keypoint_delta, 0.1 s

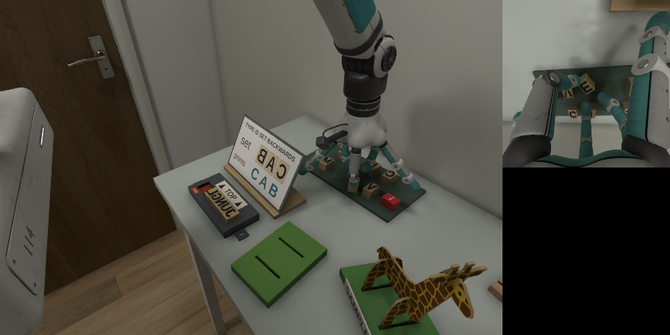R 199 430 518, 5 100 -2, 38 0 93, 40, tips 0 -28 147, 109 -35 133, 17 22 147, -17 23 146, -112 -37 130. Base. Camera 482, -4 61 79, 100 7 0

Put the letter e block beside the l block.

R499511499502500505499500497t500500500i504499496m500500500r500500500l500500500 B500500500
